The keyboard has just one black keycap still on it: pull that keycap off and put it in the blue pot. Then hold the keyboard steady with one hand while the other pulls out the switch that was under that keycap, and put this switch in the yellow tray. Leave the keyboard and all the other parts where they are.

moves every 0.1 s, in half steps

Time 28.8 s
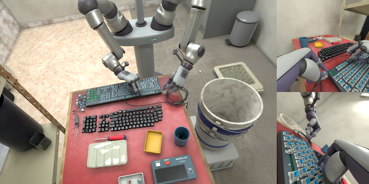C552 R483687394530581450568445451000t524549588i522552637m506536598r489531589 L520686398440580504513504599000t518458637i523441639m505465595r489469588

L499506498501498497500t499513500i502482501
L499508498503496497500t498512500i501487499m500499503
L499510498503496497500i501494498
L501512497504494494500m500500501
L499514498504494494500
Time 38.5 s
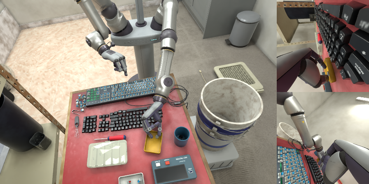C552 R467660406528583451569447450000t524549588i522552637m506536598r489531589 L502690332524553419595506532003t516468637i524429638m506466590r489471584

Lt500502500i500498500m500498508r500499504
hold
hold
hold
L502494504503500501500
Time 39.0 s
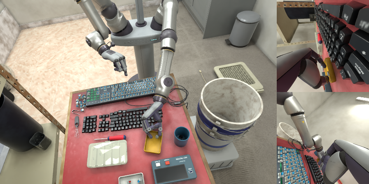C552 R467660406528583451569447450000t524549588i522552637m505536598r489531589 L502690332524554419595506532007t516470637i524428638m505464598r489470588

L503482507507502501500
L506460519510502503500
L508444531512504504500t500503500i500497500
L509428548515504505500t500509500i501491500
L512426562516502507500
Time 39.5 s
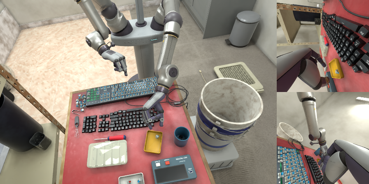C552 R467660406529583451569447450000t524549588i522552637m506536598r489531589 L503677340519562424595506529016t516475637i525422638m506464598r489470588

L514424572513500505500
L516434576513500505500
L515436578510498504500
L514438576509498505500
L510442572506498504500
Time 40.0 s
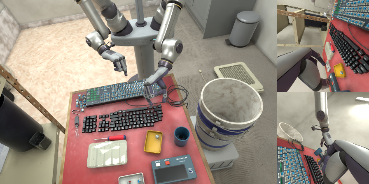C552 R467660406529583451569447450000t524549588i522552637m506536598r489531589 L507658360516569430595509530021t516479637i525419638m506464598r489470588

L513454557506496504500
L506466541503498503500
L504480526
L501492513
hold
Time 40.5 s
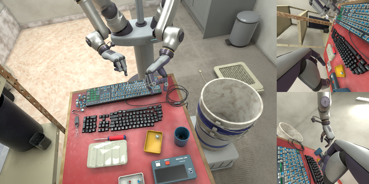C552 R467660406528583451569447450000t524549588i522552637m505536598r489531589 L509652369516571431594510532021t516479637i525419638m505464598r489470588

hold
hold
hold
hold
hold
